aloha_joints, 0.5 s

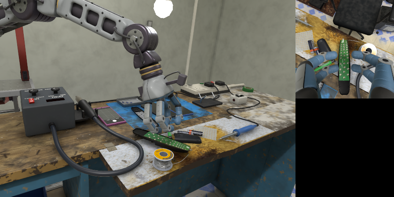R joints -35 65 43 -4 47 99, 1026 492 58, 37 20 -91, 47 -88 0, 31, tips 18 -24 130, 18 23 131, -18 23 131, -18 -23 131. Torso joints 362. Camera 1404 160 315, -79 53 -33, 53 84 7
[-0.608, 1.137, 0.747, -0.064, 0.822, 1.721, 0.24, 0.018, -0.024, 0.130, 0.018, 0.023, 0.131, -0.018, 0.023, 0.131, -0.018, -0.023, 0.131, 0.362]

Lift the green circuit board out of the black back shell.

[-0.611, 1.167, 0.707, -0.078, 0.832, 1.739, 0.24, 0.018, -0.024, 0.130, 0.018, 0.023, 0.131, -0.018, 0.023, 0.131, -0.018, -0.023, 0.131, 0.362]
